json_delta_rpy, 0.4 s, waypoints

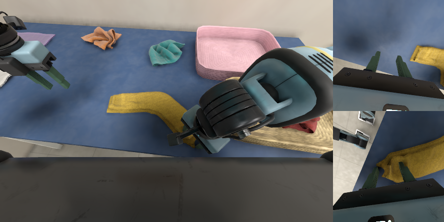R 315 -85 18, 7 6 -100, 80 60 9, 56. L 457 350 111, 0 -1 -100, 6 -100 1, 45. Base. Head 0 61. Camera 213 0 379, 48 0 -87, 0 -100 0

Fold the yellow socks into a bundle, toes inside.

{"right": {"position": {"x": 0.3, "y": 0.2, "z": -4.1}, "grip": 0.46}, "left": {"position": {"x": -0.1, "y": -0.2, "z": 0.2}}, "base": {"forward": 0.0, "left": 0.1, "turn_left": 0.0}}
